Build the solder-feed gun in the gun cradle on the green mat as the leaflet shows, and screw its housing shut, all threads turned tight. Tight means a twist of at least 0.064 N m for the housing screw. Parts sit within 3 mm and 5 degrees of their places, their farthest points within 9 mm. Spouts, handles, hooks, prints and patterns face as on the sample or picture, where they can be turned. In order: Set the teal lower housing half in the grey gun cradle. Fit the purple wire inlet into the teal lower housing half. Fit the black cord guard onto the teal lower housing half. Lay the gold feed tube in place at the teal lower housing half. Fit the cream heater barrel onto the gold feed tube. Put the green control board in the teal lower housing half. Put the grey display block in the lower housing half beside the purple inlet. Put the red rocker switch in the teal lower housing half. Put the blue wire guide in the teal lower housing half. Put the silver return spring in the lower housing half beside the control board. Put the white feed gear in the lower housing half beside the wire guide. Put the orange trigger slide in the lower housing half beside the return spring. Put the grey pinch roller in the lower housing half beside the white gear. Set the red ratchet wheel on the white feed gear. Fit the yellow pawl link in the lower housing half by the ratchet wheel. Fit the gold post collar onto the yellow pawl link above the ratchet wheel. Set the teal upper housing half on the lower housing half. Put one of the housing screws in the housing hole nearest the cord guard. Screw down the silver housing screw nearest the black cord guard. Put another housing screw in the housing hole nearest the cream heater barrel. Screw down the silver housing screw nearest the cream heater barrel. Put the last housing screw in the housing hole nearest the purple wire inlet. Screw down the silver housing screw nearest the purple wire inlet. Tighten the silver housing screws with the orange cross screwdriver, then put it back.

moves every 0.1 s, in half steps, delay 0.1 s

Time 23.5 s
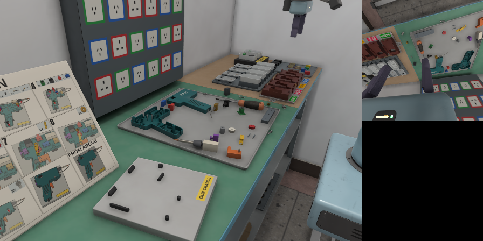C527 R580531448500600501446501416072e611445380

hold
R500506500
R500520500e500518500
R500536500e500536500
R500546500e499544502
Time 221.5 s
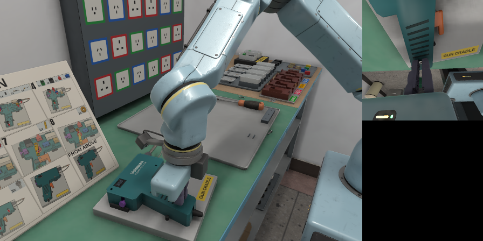C527 R497588337499600501565500576007e545492387

R503502497500610500500
R501502496500610500500
R501502496502610501500
R501502496502614501500
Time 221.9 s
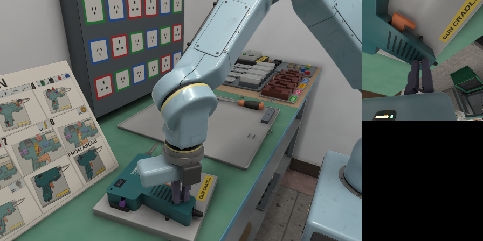C527 R497588337499600501600501504007e547488379

R499502496500612500500
R499502498500612500500
R497502497500616500500
R497502497502616501500
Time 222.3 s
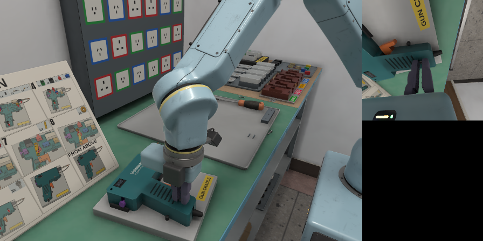C527 R497588336499600500569501428007e550485371

R496502499502616501500
R496502499500616500500
R496502499500618500500
R496502501500616500500
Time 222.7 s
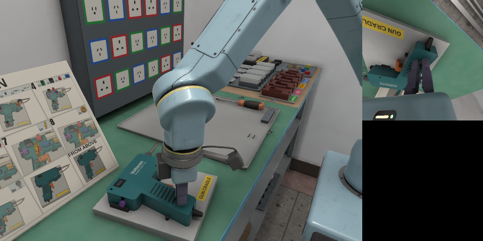C527 R497588336499600501489500401007e552483363

R496502501500614500500
R495502503500602500500
R496502501500574500500
R498502501500550500500
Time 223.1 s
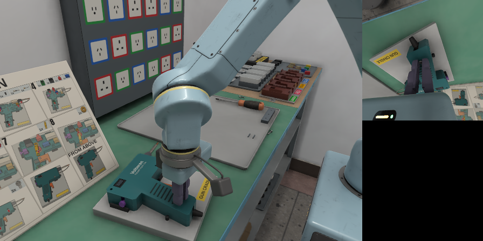C527 R496588336499600500434500425007e553483356

R498502501500540500500
R498502501500538500500
R498502501500538500500
R498502501499550502500
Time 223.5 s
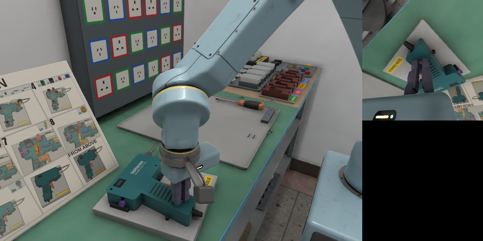C527 R496588336499600500412500452007e554483353

R497502503499578502500
R499502504500602500500
R498502506500614500500
R499500504500606500500
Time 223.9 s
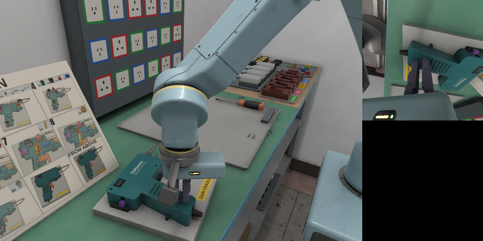C527 R496588337499600500403499526007e556483346

R499500504500580500500
R500500500500484500500
hold
hold
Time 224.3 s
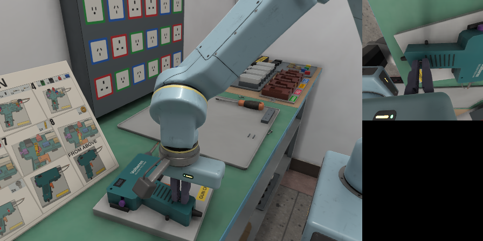C527 R496588337500600500404500528007e556483345

hold
hold
R501500498500516500500
R501500498500532500500
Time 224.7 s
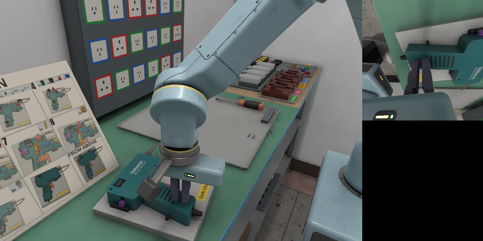C527 R496588337499600500406499535007e556483345

R502500499500540500500
R502500501498542499500
R502500501498542499500
R502500501500540500500
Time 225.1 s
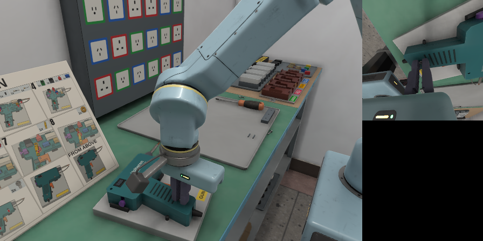C527 R496588337499600500421500562007e557483342

R502500501500530500500
R502500501500518500500
R500500500500508500500
hold
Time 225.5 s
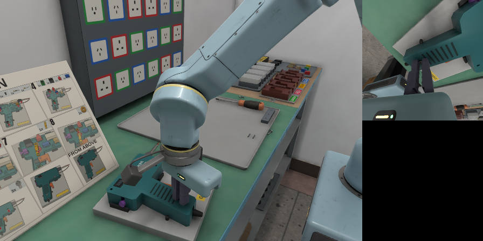C527 R496588337499600500429500570007e557483340

hold
R500500500500512500500
R502500501500522500500
R502500501500522500500
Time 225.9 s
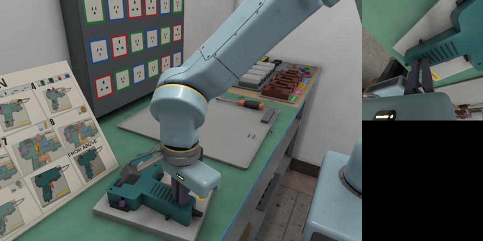C527 R496588337499600500435500576007e558484339

R502500501500516500500
R500500500500510500500
hold
hold
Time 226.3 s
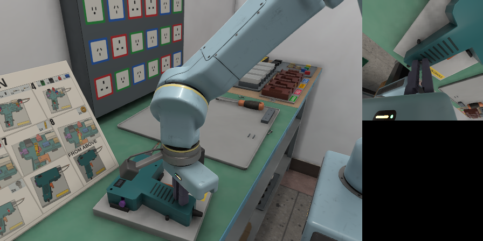C527 R496588337499600500441500581007e558484338

R500500500500512500500
R500500500500522500500
R500500500500522500500
R500500500500516500500
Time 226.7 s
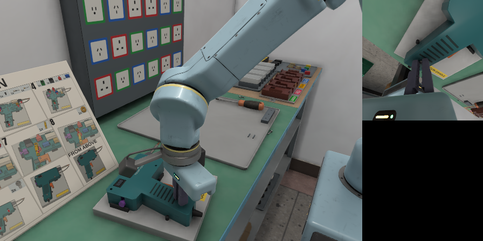C527 R496588337499600500452500588007e558484337

R502500501500510500500
hold
hold
hold
R500500500500510500500
